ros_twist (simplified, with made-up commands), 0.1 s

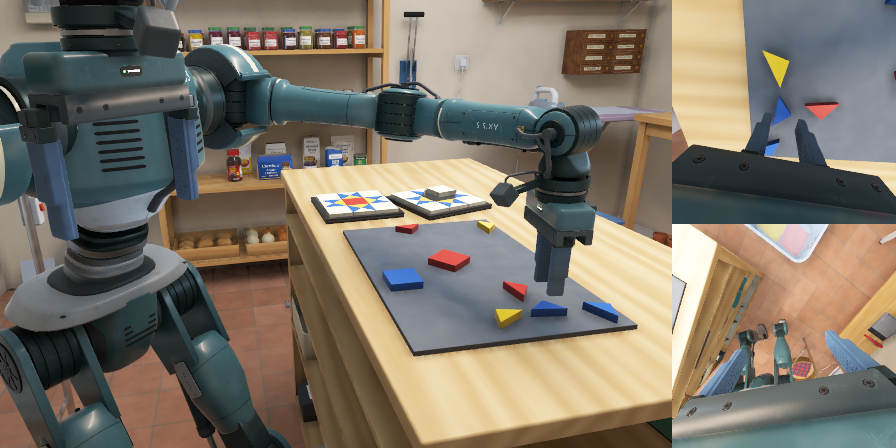R 355 -217 253, 0 0 -100, 0 -100 0, 110. L 621 238 59, 0 0 -100, -56 83 0, 34. Base. Camera 725 -475 376, -51 79 -33, 84 54 -2

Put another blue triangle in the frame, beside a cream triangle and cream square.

right_twist: {linear: {x: 0.000, y: 0.000, z: 0.000}, angular: {x: 0.00, y: 0.00, z: 0.00}}
right_gripper: {position: 0.110}
left_twist: {linear: {x: 0.002, y: -0.004, z: 0.000}, angular: {x: 0.00, y: 0.02, z: -0.04}}
left_gripper: {position: 0.034}
cmd_vel: {linear: {x: 0.000, y: 0.000}, angular: {z: 0.00}}
